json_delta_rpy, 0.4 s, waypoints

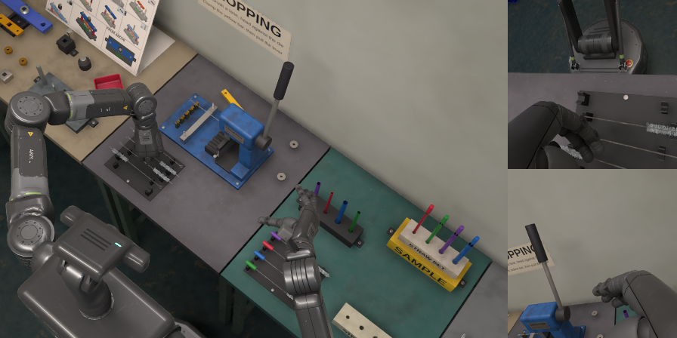R 444 -125 387, 17 82 -55, 98 -17 5, 96, tips 15 -12 123, 21 106 124, 4 106 125, -13 107 122, -28 104 102. L 457 354 80, 30 21 -93, 67 65 36, 15, tips 15 -32 124, 24 -63 125, 6 -62 125, -9 -40 66, -21 -39 60. Base. Camera -132 -425 1799, 38 26 -89, 63 -78 5

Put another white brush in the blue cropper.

{"right": {"position": {"x": 0.2, "y": 0.0, "z": 0.0}, "rotation": {"roll": 0.0, "pitch": -0.1, "yaw": 0.0}}, "left": {"position": {"x": -42.9, "y": 19.0, "z": -19.4}, "rotation": {"roll": 7.4, "pitch": -6.2, "yaw": -30.2}, "thumb": {"thumb_x": 0.0, "thumb_y": 0.1, "thumb_z": 0.0}, "index": {"index_x": 0.0, "index_y": -0.1, "index_z": 0.0}, "middle": {"middle_x": 0.0, "middle_y": -0.1, "middle_z": 0.0}, "ring": {"ring_x": 0.0, "ring_y": 0.1, "ring_z": 0.0}, "little": {"little_x": 0.2, "little_y": 0.0, "little_z": 0.1}}}
